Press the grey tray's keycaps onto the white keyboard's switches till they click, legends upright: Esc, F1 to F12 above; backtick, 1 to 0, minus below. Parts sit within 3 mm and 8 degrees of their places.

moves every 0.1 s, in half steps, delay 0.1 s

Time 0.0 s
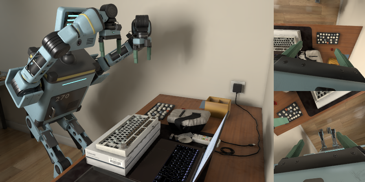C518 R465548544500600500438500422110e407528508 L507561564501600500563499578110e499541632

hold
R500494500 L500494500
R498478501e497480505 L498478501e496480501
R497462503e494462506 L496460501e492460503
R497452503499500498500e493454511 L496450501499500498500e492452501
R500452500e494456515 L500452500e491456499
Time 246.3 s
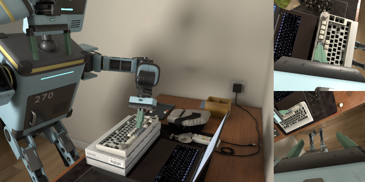C518 R430531434500600499439500421110e372513397 L498612459482587454412506546000e509567562

L542482587509466503500
L549488608511460503500e488476597
L552496618511456501500e480478604
L553502619511454501500e472486604
L553510619509454501500
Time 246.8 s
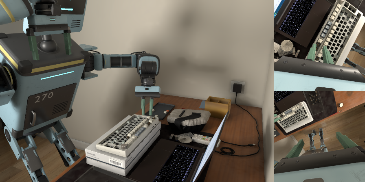C518 R430531434501600499439500421110e372513397 L509607484495590457401502516023e507562585

L552514618506454500500
L553518619504454499500
L553520619504454499500
L552524618502454499500
L552528618499454498500
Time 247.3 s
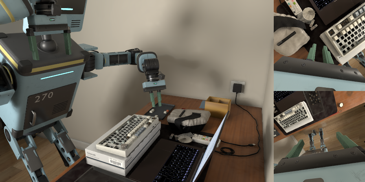C518 R430531434501600499439500421110e372513397 L525612519514592464405502468023e491561615

L550532618499454496500
L549538616496454495500
L549546614494454496500
Re498500501 L546554607494456496500e453496537
L537554587494458494500
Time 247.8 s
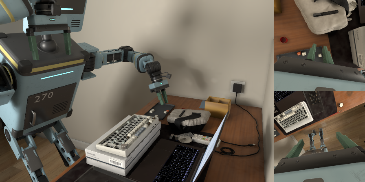C518 R430531434501600499439500421110e372513397 L538621548530590470425503434023e479558628

L527550561491460492500
L515544539492466494500
L509536520494476496500
L505524509497488497500
L501514502499496498500
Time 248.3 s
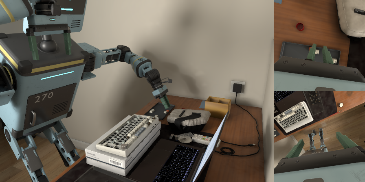C518 R430531434500600499439500421110e372512397 L545634563543587475451500413023e474558632

L500508500
hold
hold
L500500500
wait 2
L500500500500500500477
hold
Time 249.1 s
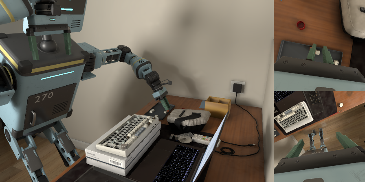C518 R430531434500600499439500421110e372512397 L545636563544586476452500412023e474558631

hold
hold
L500506500
L498514501498500501500
L498520501
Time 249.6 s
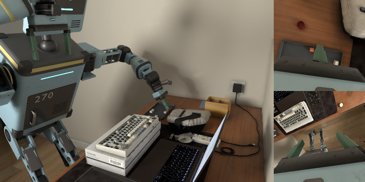C518 R430531434500600499439500421110e372512397 L545637563544586476452500412000e474558631

L500518500
L502512499
L500508500
hold
hold
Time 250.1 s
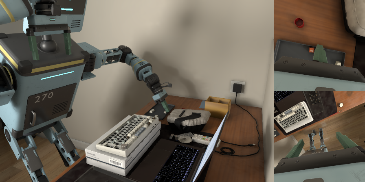C518 R430531434500600499439500421110e372512397 L545640563544586475452499412000e475559630

L498500501
L495500504
L491500505
L489500506
L491500505
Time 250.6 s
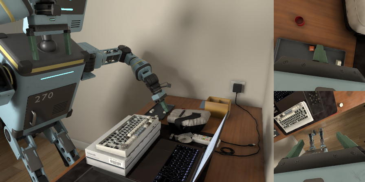C518 R430531434500600499439500421110e372512397 L543640564544586475452499412000e475559631

hold
hold
hold
L500492500
L498484501
L498486501
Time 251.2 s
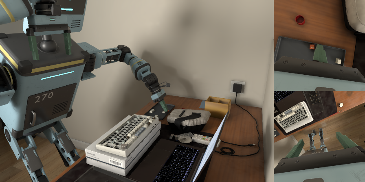C518 R430531434500600499439500421110e372512397 L542639565544586475452499412000e474558632

L500494500501496502500
L503496501499470511500
L503496503500440519520
L502496506503428520500
L500494506503426516500
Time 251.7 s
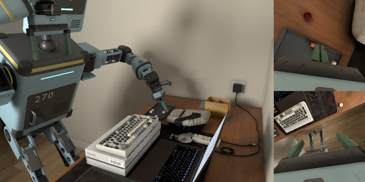C518 R430531434500600499439500421110e372512397 L543638565541590488480496402010e476559630

L496494508506424511500
L494494508506422506500
L492496509509422501500
L492498509509424497500
L492502507511424490500e537512460
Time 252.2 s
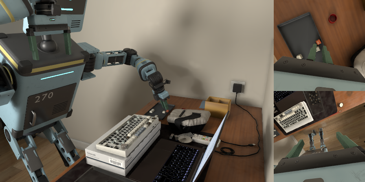C518 R430531434500600499439500421110e372512398 L541636568532593520550501413020e485562622

L491504505513428487500e538506456
L494502502510442486500e530506463
L496500501509458489500
L497502503504478494500
hold
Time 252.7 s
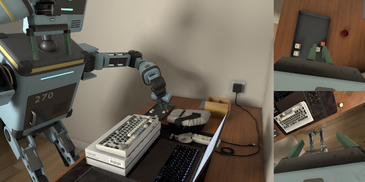C518 R430531434500600499439500421110e372513398 L540637569524587543587500451020e494565612

hold
L500502500500500500500
hold
hold
hold
L499510498
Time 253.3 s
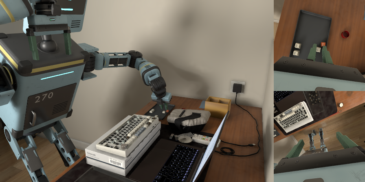C518 R430531434500600499439500421110e372513397 L540637569524587543588499452020e494565611

L501518497501498502500
L502520499
L500516500500500500500
L499510503
L501506502
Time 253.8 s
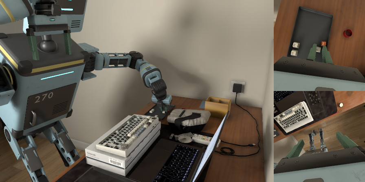C518 R430531434500600499439500421110e372513397 L540641569523587544588500453020e495566610

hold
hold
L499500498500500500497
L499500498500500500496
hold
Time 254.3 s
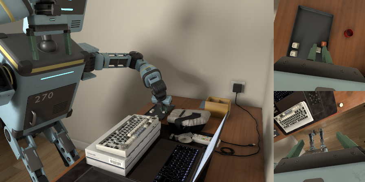C518 R430531434500600499439500421110e372513397 L540642569523587544588500453017e495566610

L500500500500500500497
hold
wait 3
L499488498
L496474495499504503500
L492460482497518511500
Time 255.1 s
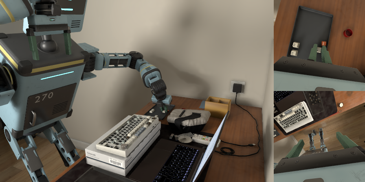C518 R430531434500600499439500421110e372513397 L540639568523587543588500452016e494566610

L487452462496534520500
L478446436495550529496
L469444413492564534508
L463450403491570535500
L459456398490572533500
